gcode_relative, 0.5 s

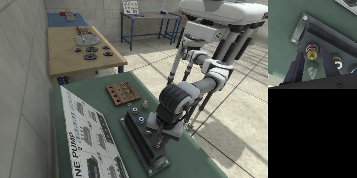R 817 316 144, 0 1 -100, 57 -82 -1, 33. Base. Camera 1063 439 596, -49 -60 -64, -81 58 8

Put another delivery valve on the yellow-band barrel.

G91 G1 X-2.5 Y-8.9 Z19.8
